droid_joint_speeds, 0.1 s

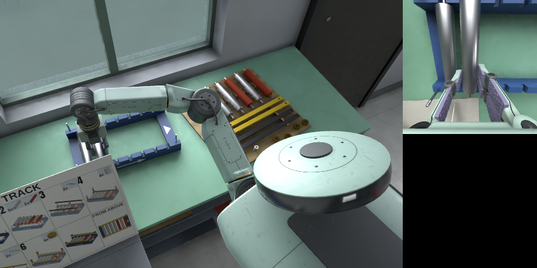R joints 16 113 -87 80 -68 97 81, 728 257 73, 0 1 -100, -25 -97 0, 31. Torso joints 604. Base. Camera 34 403 1083, 44 -39 -81, -60 -79 5

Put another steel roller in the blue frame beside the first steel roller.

[0.04, -0.06, -0.04, 0.09, -0.04, -0.08, 0.03, 0.81, -0.001, 0.000, 0.000, 0.00]
